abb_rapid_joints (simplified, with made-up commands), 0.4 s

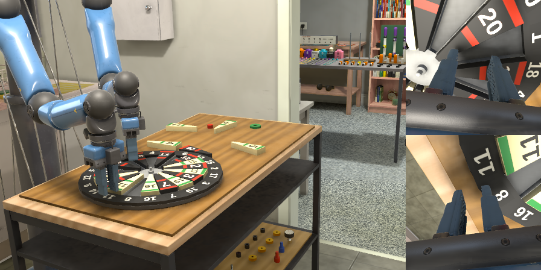R joints 17 30 77 0 -107 -5, 587 -367 72, 0 0 -100, 20 98 0, 24. L joints -41 28 80 0 -108 85, 471 -122 72, 0 0 -100, -69 72 -1, 42. Torso joints 750. Base. Camera 1438 -1265 569, -50 81 -29, 86 51 -5
T_ROB_R: MoveAbsJ [16.5,30.3,76.6,-0.2,-106.9,-4.8], v10, fine, tool0;
T_ROB_R: g_MoveTo 24.4;
T_ROB_L: MoveAbsJ [-40.8,27.9,80.5,0.1,-108.0,84.7], v10, fine, tool0;
T_ROB_L: g_MoveTo 42.3;
Set_torso [749.9];
Set_base [0.0,0.0,0.0];

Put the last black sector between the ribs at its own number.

T_ROB_R: MoveAbsJ [8.3,28.2,80.0,0.0,-108.3,3.4], v200, fine, tool0;
T_ROB_L: MoveAbsJ [-34.9,18.3,95.3,0.3,-113.5,72.6], v300, fine, tool0;
Set_base [0.0,-0.1,0.0];
